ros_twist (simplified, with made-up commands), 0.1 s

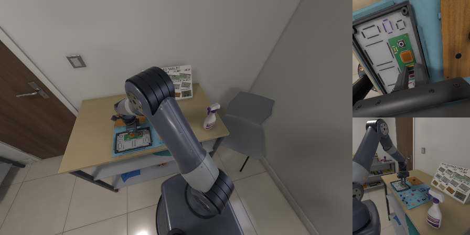R 468 275 31, 0 0 -100, 100 -1 0, 15. Base. Camera 15 135 676, 61 -16 -77, -25 -97 0

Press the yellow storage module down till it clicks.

twist: {linear: {x: -0.008, y: -0.005, z: -0.045}, angular: {x: 0.00, y: 0.00, z: 0.00}}
gripper: {position: 0.015}
cmd_vel: {linear: {x: 0.000, y: 0.000}, angular: {z: 0.00}}
